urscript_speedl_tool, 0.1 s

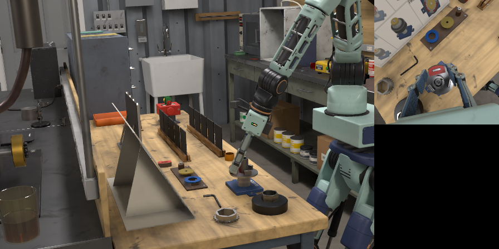R 130 497 1444, -39 91 10, 24 0 97, 60. Base. Camera 1419, -1 24 97, 100 5 0

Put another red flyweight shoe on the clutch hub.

speedl(in_tool([0.019, -0.001, -0.041, 0.00, 0.00, 0.00]), a=5)
rq_move(145)
set_base([0.000, 0.000, 0.00])
